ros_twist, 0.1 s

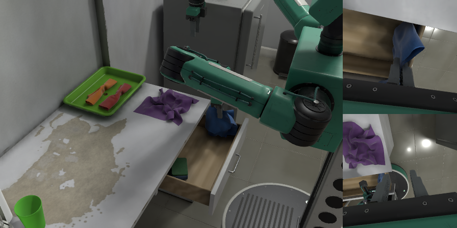R 586 -270 1041, -1 0 -100, -1 -100 0, 40. L 391 -111 753, -12 0 -99, 0 -100 0, 3. Base. Camera 124 1059 1692, 31 -72 -62, -92 -40 1

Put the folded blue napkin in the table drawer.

right_twist: {linear: {x: 0.000, y: 0.000, z: 0.000}, angular: {x: 0.00, y: 0.00, z: 0.00}}
right_gripper: {position: 0.040}
left_twist: {linear: {x: 0.000, y: 0.028, z: -0.073}, angular: {x: -0.24, y: 0.01, z: -0.02}}
left_gripper: {position: 0.004}
cmd_vel: {linear: {x: 0.000, y: 0.000}, angular: {z: 0.00}}
